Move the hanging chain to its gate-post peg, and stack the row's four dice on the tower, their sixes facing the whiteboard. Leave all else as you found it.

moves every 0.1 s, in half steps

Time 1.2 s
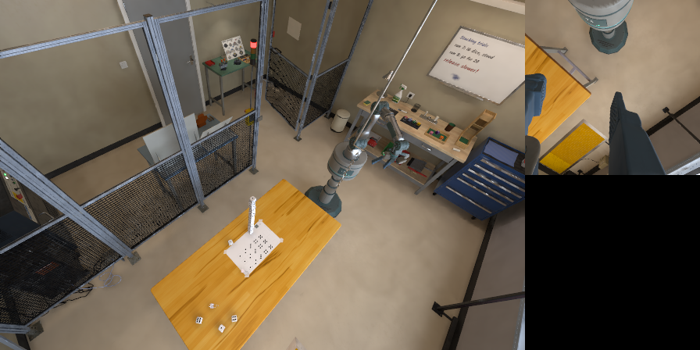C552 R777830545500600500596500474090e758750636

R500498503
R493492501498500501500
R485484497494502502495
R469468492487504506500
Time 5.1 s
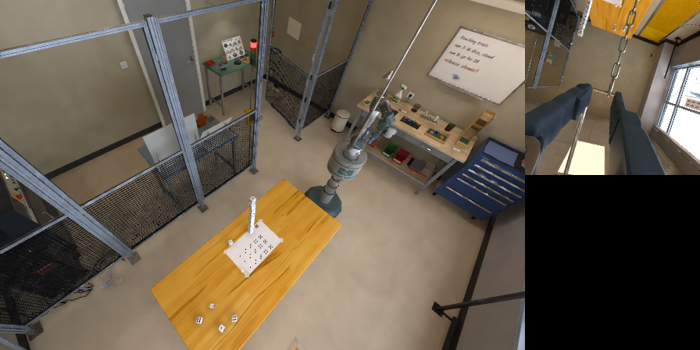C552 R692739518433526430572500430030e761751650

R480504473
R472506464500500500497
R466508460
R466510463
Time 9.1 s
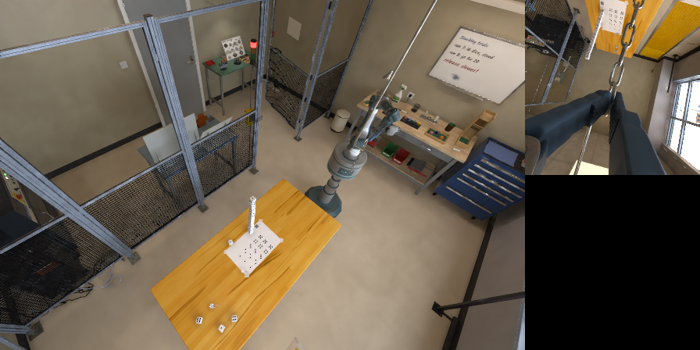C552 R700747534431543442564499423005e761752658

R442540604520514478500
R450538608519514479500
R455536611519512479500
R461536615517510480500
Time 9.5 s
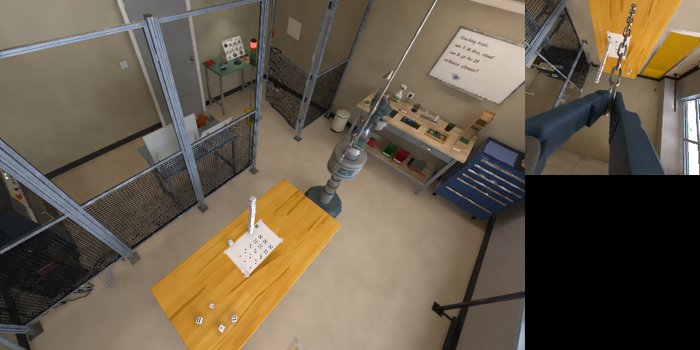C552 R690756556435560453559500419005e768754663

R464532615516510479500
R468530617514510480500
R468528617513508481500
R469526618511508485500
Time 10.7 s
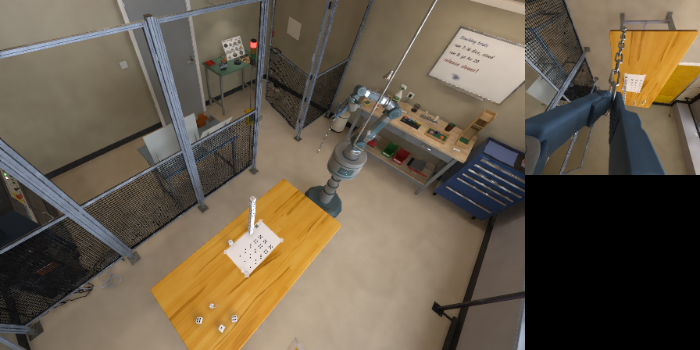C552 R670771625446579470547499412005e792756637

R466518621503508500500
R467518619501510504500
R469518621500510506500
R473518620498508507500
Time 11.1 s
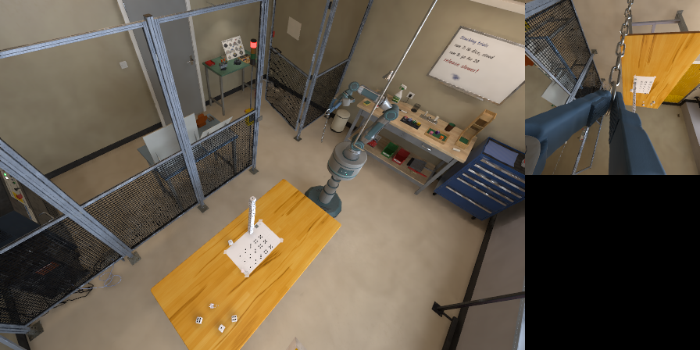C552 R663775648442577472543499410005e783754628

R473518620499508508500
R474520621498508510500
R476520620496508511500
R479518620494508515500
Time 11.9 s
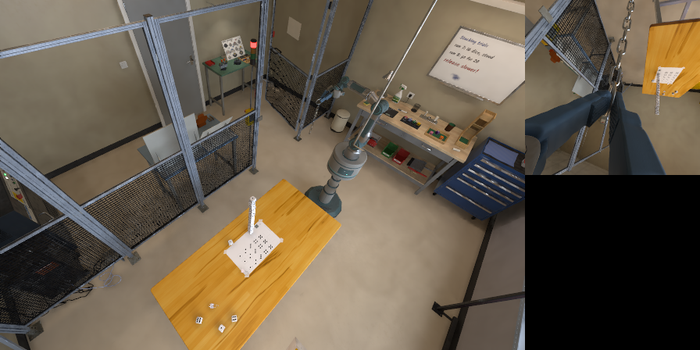C552 R653783695425561473534500406005e759750637

R483518616492510525500
R484514605492510525500
R487514590495510522500
R491510563496508517500
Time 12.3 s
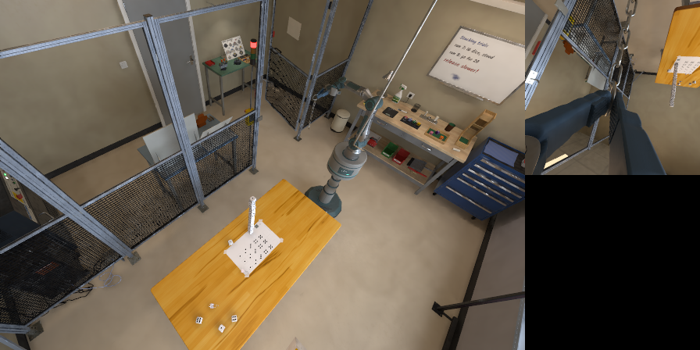C552 R649786716415547475529500404005e752751649

R494504536498506510500
R499500514500502506500
hold
hold
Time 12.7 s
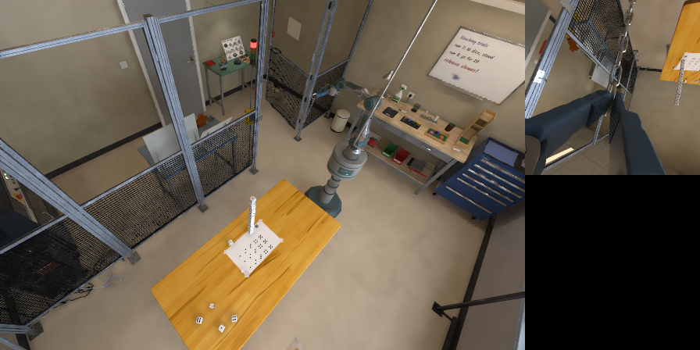C552 R648787719413543475527500404005e750752653

R502496496
hold
hold
hold
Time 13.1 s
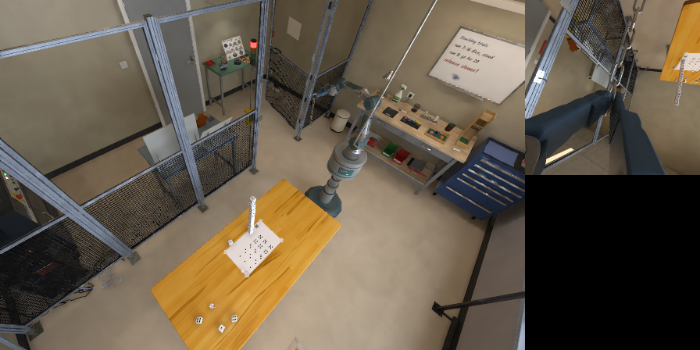C552 R648787719413544475527500404005e750752653

hold
hold
R502496493
R504496492
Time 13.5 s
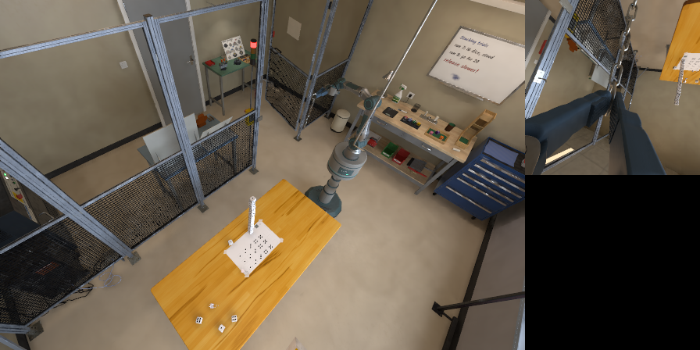C552 R648786719413544475527500404005e750752653

R504496492
hold
hold
hold
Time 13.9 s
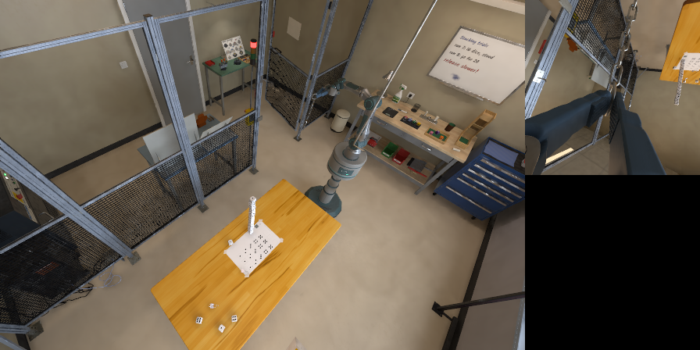C552 R648786718413544475527500404005e750752652

R503496497 B500499500
B498493500
B495484500
B492473500
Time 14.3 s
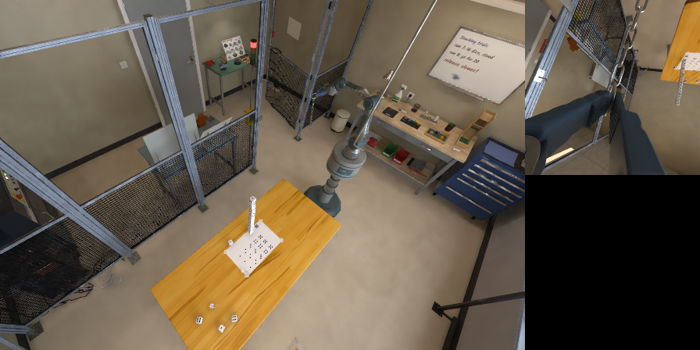C552 R646786720413543476527500404005e748752654

B489464500
B486455500
B484447500
B482441500
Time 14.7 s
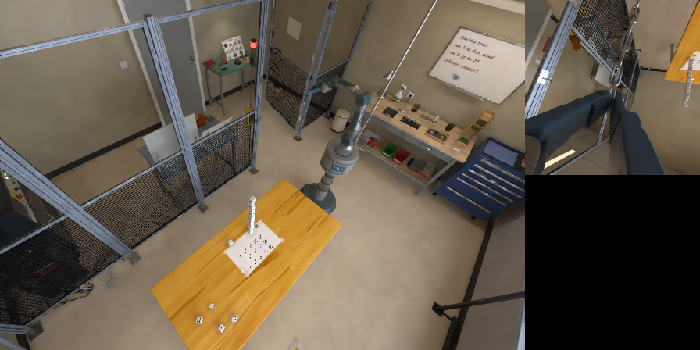C552 R628786731413543475527500404005e732752663

B480436501
B479432501
B479430500
B479430500
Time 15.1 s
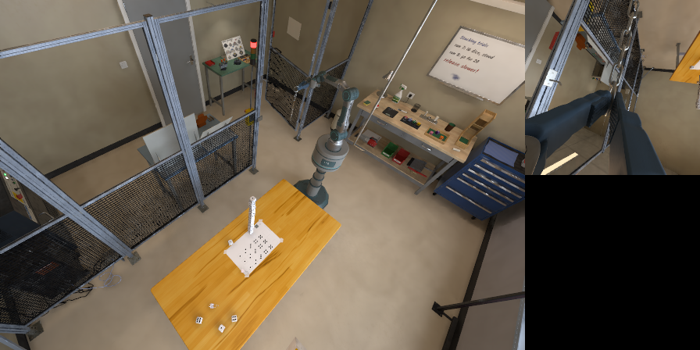C552 R603786746414544475528500404005e708752678

B479432500
B480434500
B481438500
B483444500
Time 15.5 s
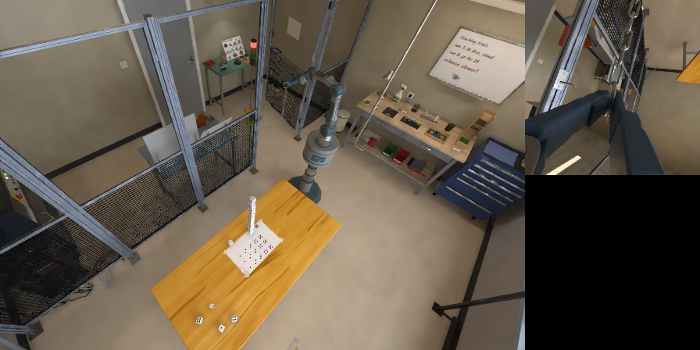C552 R580786761414544475528500404005e685751693

B485451500
B488459500
B490468501
B493479501
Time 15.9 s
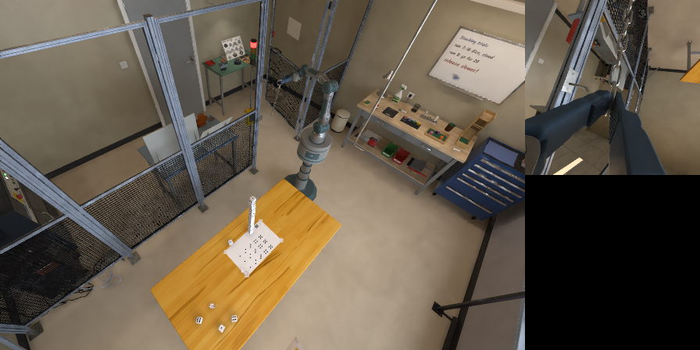C552 R566786769414544475528500404005e669751702

B497489500
hold
hold
R500498497500502500500
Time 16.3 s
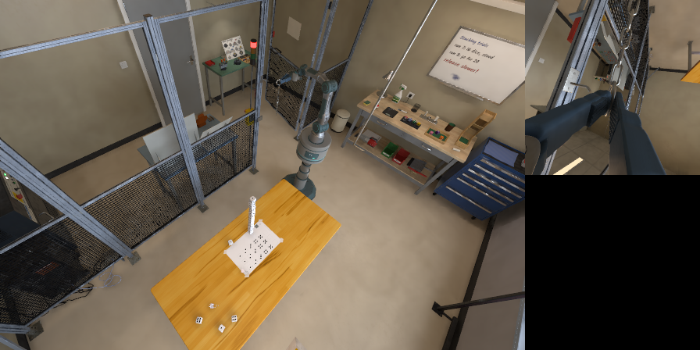C552 R565786769413544475528500404005e667751703

hold
hold
R500496497
hold
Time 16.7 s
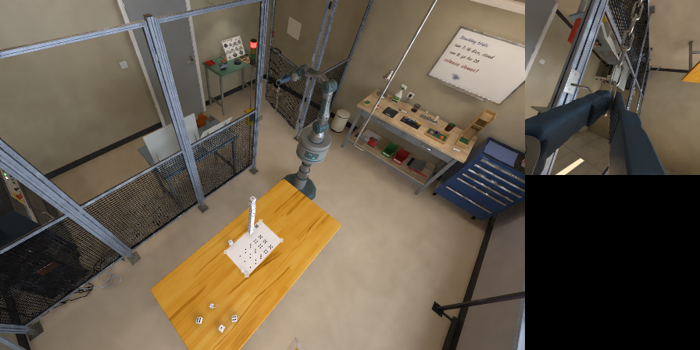C552 R564786770413544476527500404005e667751704

hold
hold
hold
R495496497500496500500
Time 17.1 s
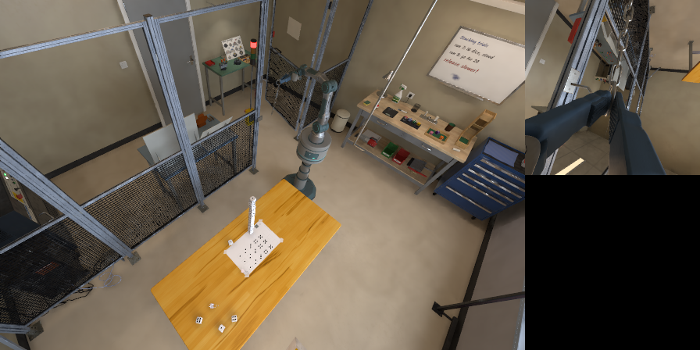C552 R564786770413544476527500404005e667751703

R485496497500490500500
R467496499500482500500
R452494499501476502500
R439492499500470503500
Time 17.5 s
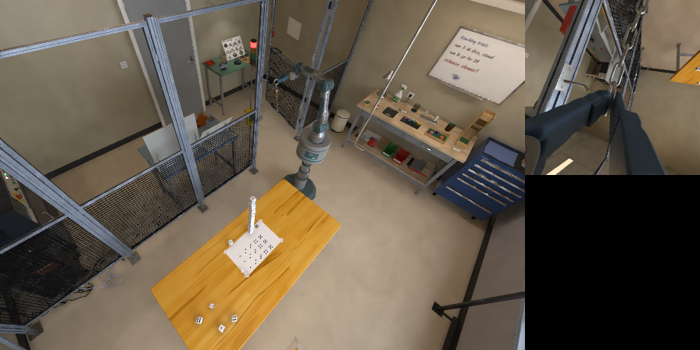C552 R556786770418545464540500408005e661753711

R435492500500466503500
R439494505498470501500
R447494508498478501500
R461496512500486503500
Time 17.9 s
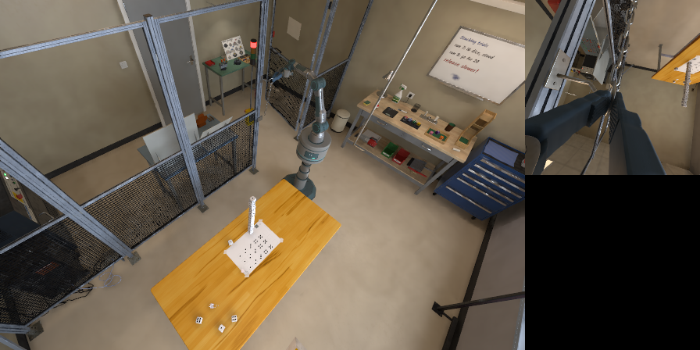C552 R544785772427544449557499418005e648761727

R470498515
R476500518500498503500
R477502519
R480506520
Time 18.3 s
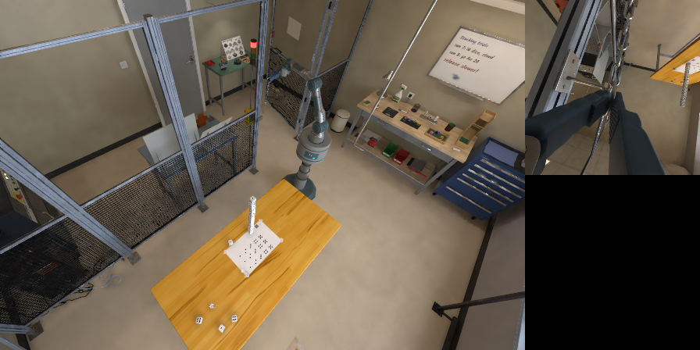C552 R539786776427544447559500419005e642766734

R481510518
R482510516
R483512514
R486514512
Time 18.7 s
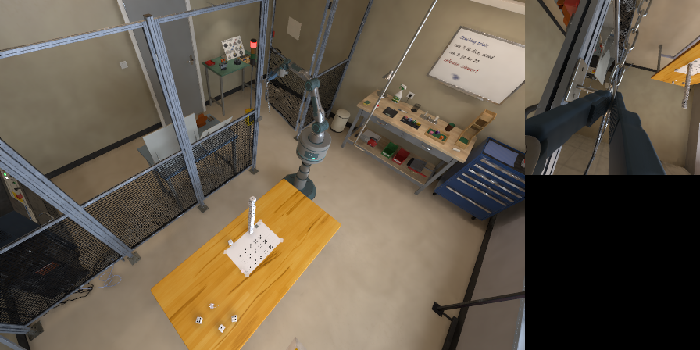C552 R534789780427544447559500419005e639770738

R488516510
R490514506
R493512504
R497510500
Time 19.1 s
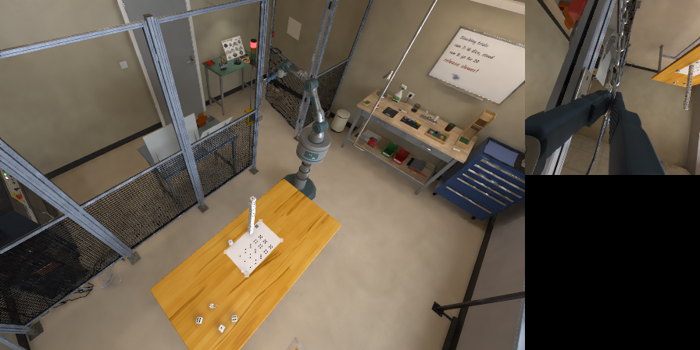C552 R532793782427544447558500419005e636772741

R499508498
R500506497
hold
hold
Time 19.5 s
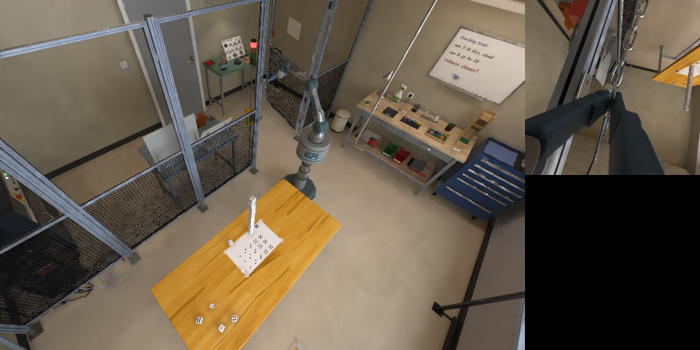C552 R531794782427544447558500419005e636772741

hold
R502498496500500500516
hold
hold
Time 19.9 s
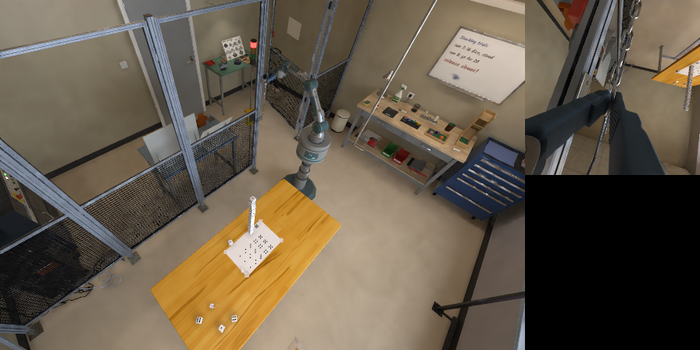C552 R531795782427544447558500419005e636772741

hold
hold
hold
R506496498
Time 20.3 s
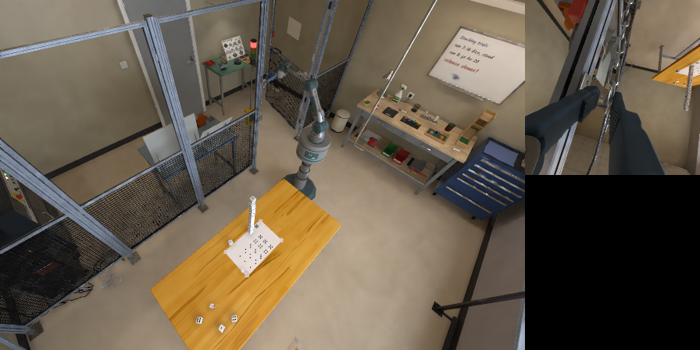C552 R531795782427544447558500419022e636772741

R510494499
R517490504
R526484509
R539480509
